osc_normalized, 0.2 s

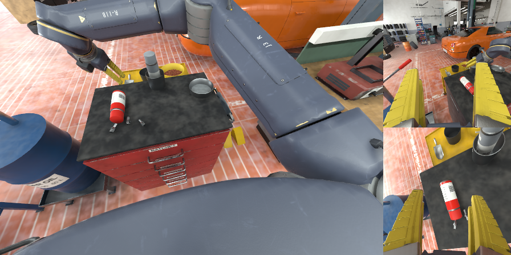R 656 214 221, 55 10 -83, -37 -86 -34, 97. L 420 532 445, 93 -37 -7, -37 -93 3, 110. Camera 89 -17 538, 55 -14 -83, -24 -97 0

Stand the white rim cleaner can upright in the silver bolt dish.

[-0.023, 0.096, -0.159, -0.166, -0.083, 0.144, -0.75, 0.000, 0.000, 0.000, 0.000, 0.000, 0.000, -1.00]
